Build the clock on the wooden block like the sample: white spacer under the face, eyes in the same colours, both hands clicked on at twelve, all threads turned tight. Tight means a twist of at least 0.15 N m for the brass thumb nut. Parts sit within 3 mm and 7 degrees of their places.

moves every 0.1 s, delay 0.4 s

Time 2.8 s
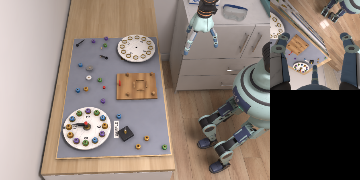C553 R565696465501600500533500406142t500418647i571541647m429541647e650617453

hold
B501499499
B502496497
B504491495
B507486492
B510482489
B511478487
B513475485
B515471483
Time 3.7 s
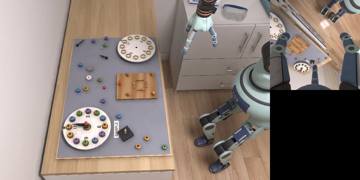C553 R564696467500600500532500405142t500418647i571541647m429541647e648617454

B516469481
B517466480
B518464479
B518464478
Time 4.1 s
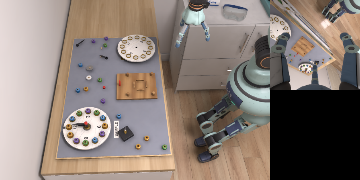C553 R557696478500600500528500404142t500418647i571541647m429541647e641617462

B518463478
B519462477
B519462477
B518464478
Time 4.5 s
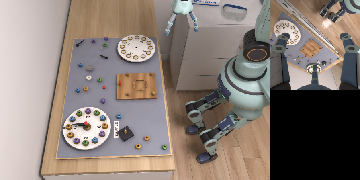C553 R547696495501600500523500403142t500418647i571541647m429541647e629617474

B518465480
B517467480
B515470482
B514473484
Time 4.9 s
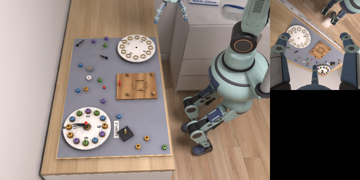C553 R537696516501600500516500401142t500418647i571541647m429541647e618617488

B512475485
B511479487
B509483490
B506488493
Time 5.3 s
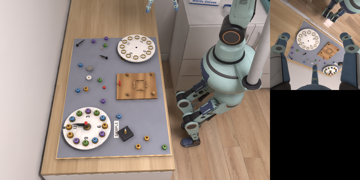C553 R529696534501600500510500400142t500418647i571541647m429541647e608617502

B504492495
hold
hold
hold
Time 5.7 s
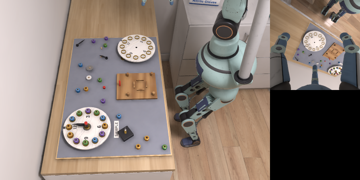C553 R525696546501600500506500400142t500418647i571541647m429541647e602617511

hold
hold
hold
R500495500e500496500
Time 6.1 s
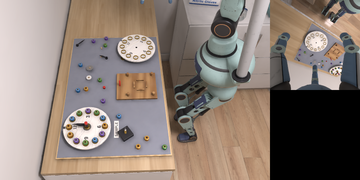C553 R524696549501600500505500400142t500418647i571541647m429541647e601617513

R499486500e500487500
R498479500500500501500e500479501
R498477500e501476501
R499480500e500476501
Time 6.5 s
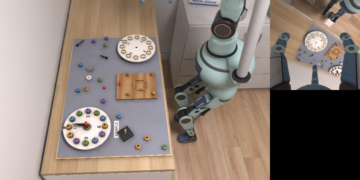C553 R524696549501600500505500400142t500418647i571541647m429541647e601617513

R501487500e499479502
R502496500500500499500
R501502500
R502502500
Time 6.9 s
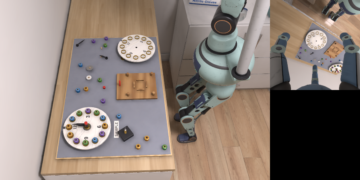C553 R523687549500600500505500400142t500418647i571541647m429541647e602610513

hold
hold
hold
hold
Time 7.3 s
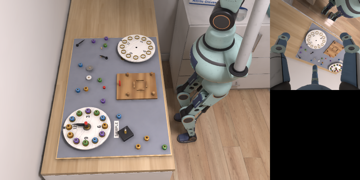C553 R523685548501600500505500400142t500418647i571541647m429541647e601604514

hold
hold
hold
hold
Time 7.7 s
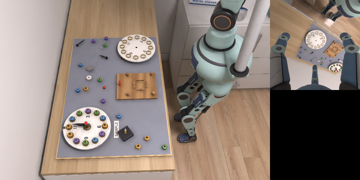C553 R524685548501600500505500400142t500418647i571541647m429541647e601604514

hold
hold
hold
R498500491t500505500i495497500m505497500
